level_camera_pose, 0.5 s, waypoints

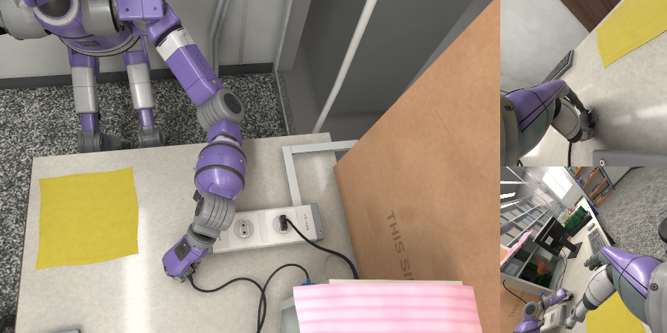R -459 687 248, 97 25 -1, -8 26 -96, 96, tips 15 -12 123, 21 106 124, 4 106 125, -13 107 122. L -84 943 141, 14 96 -24, 84 1 54, 20, tips 14 -22 124, 16 -69 125, 6 -45 64, -10 -42 57. Camera 958, 7 91 41, 100 -8 0
R385672312597525499492526404096t500500500i500500500m500500500r500500500 L479736285514596476584501554020t500500500i500500500m500500500r500500500

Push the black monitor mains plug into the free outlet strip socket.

L478736286502600497566501575005t504485497i501514496m500500499
